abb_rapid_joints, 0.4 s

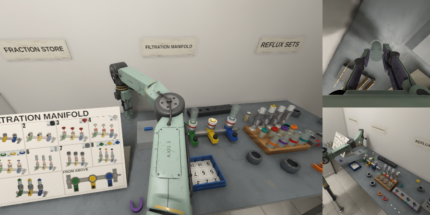R joints 16 106 -92 57 -75 97 90, 860 147 926, 0 0 -100, -76 -65 0, 31. Torso joints 604. Base. Camera 245 -7 1353, 83 -7 -55, -8 -100 0
MoveAbsJ [16.0,105.9,-92.3,56.5,-75.4,96.8,90.2], vmax, fine, tool0;
g_MoveTo 31.3;
Set_torso [604.4];
Set_base [0.0,0.0,0.0];

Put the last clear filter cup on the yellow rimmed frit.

MoveAbsJ [19.7,109.6,-90.1,56.5,-73.4,100.5,87.6], vmax, fine, tool0;
g_MoveTo 26.7;
Set_base [0.1,-0.2,0.0];
